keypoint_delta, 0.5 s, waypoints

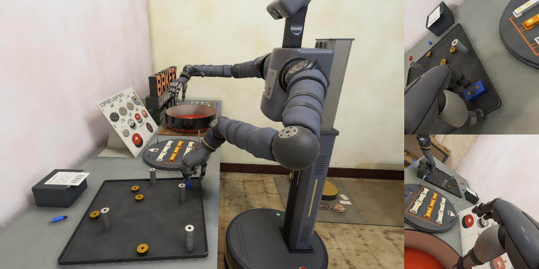R -129 295 1308, -15 90 -41, -30 -44 -85, 96, tips 15 -12 123, 21 106 124, 4 106 125, -13 107 122, -28 104 102. L -29 464 736, 4 100 0, 100 -4 9, 22, tips 15 -21 124, 15 -71 125, 6 -43 74, -10 -40 67, -21 -39 60. Base. Camera 504, 0 37 93, 100 0 0

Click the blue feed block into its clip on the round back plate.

R500500500t500500500i500500500m500500500r500500500l500500500 L485495499505501500496501499t500500500i499497501m500500500l500500500 B500500500
